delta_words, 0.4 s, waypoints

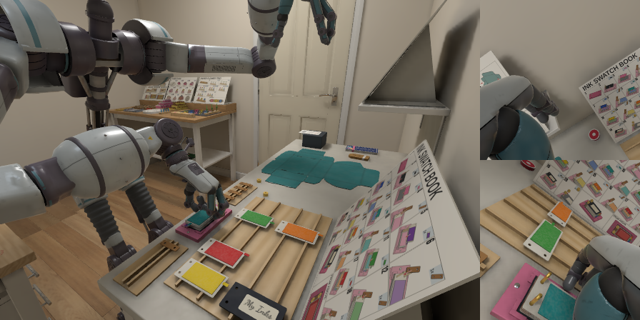R -110 386 570, -2 100 -3, 85 0 -53, 33, tips 23 21 138, 23 95 140, 9 54 90. L 168 -84 717, 0 100 0, -84 0 54, 119, tips 22 14 152, 30 -130 154, 6 -130 154. Base. Camera 412, -1 36 93, 100 2 0

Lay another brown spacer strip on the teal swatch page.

R up 14 open 1t501499500i500500501m500501502 L right 0 B500500500
